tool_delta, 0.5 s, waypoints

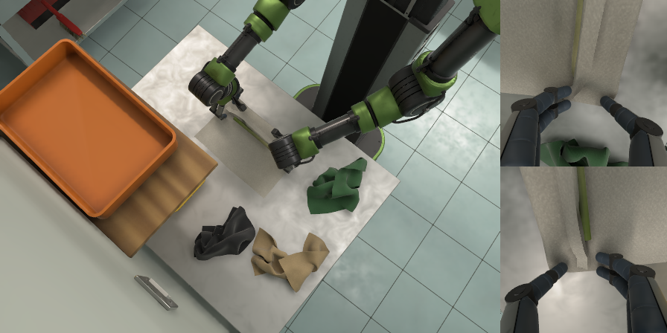R -79 1303 586, -2 100 -2, -69 -3 -72, 41, tips 0 -32 145, 12 26 147, -12 26 146. L 126 1303 410, -2 100 -2, 64 3 77, 42, tips 0 33 145, 12 -26 146, -12 -26 146. Base. Camera 2141, 0 96 28, 100 0 0

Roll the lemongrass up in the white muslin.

R500500503499500501501t500500501i500500500m500500500 L499500502500500500459t500477495i500517496m500517496 B500500500
